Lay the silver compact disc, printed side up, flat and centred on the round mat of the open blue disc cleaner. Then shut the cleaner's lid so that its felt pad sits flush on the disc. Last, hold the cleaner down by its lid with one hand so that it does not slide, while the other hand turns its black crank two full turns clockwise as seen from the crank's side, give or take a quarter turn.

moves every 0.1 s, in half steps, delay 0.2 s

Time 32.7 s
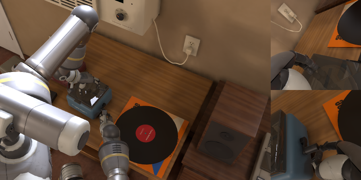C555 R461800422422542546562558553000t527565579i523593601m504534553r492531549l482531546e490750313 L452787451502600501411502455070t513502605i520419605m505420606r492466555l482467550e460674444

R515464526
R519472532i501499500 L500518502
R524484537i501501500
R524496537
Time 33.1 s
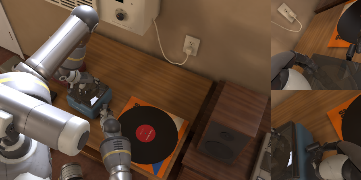C555 R463791426422542546562558553000t527565579i524590603m504534553r492531549l482531546e492747316 L452787451501600501411502455070t512501605i520419605m505419605r492466555l482467550e460674444

R524508537 Lm500496501
R521516532i501503499 Lt501500500
R514512522
Ri500503499
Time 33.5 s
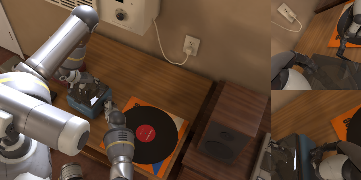C555 R468791433421542545562558553000t527565579i524590603m504534553r492531549l482531546e490743324 L452787451501600501411502455070t513502605i520419605m505420605r492466555l482467550e460674444

R502504502 Lm500495501
Ri499500500
R502506502i499500500
R507520509
R510534515
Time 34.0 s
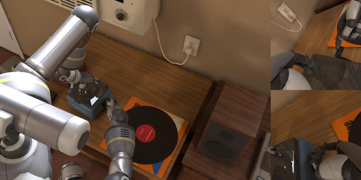C555 R469792435422542546562558553000t527565579i525593602m504534553r492531549l482531546e490743325 L452787451501600501411502455070t513502604i520419605m505420605r492466555l482467550e460674444

R507544513
R502546504
R495546493
R490542485
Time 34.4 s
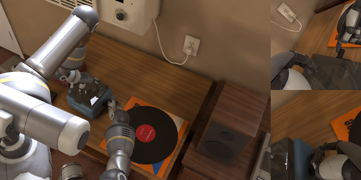C555 R470799436421542545562558553000t527565579i525593602m504534553r492531549l482531546e484744329 L452787451501600501411501455070t513502604i520419605m505420605r492466555l482467550e460674444

R484534476
R481524472i499499500 Lm500495501
R479512468
R477504465
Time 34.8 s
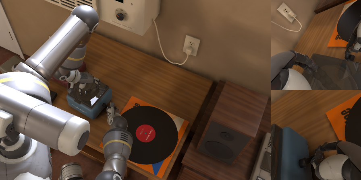C555 R467806432422542546562558553000t527565579i524593602m504534553r492531549l482531546e483748325 L452787451501600501411501455070t513502604i520419605m505420605r492466555l482467550e460674444

R479494466
R479484470
R484472478i499498501
R489462487
